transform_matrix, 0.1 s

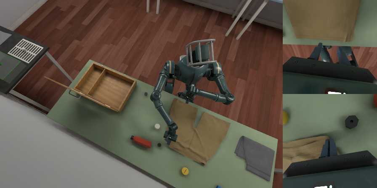R 706 -206 825, 52 -6 -85, -35 -92 -15, 3. L 299 -39 899, -1 0 -100, -56 -83 1, 49. Base. Camera 848 -426 2235, -40 -3 -91, -5 100 -1
right matrix: 0.779 -0.350 0.520 0.706 -0.376 -0.925 -0.059 -0.206 0.502 -0.150 -0.852 0.825; gripper: 0.003
left matrix: 0.825 -0.565 -0.012 0.299 -0.565 -0.825 -0.002 -0.039 -0.009 0.008 -1.000 0.899; gripper: 0.049
base: 0.000 0.000 0.000

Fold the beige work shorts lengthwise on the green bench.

right matrix: 0.768 -0.375 0.519 0.706 -0.397 -0.915 -0.073 -0.207 0.502 -0.150 -0.852 0.825; gripper: 0.002
left matrix: 0.825 -0.565 -0.012 0.299 -0.565 -0.825 -0.001 -0.039 -0.009 0.008 -1.000 0.899
base: -0.004 -0.014 0.022
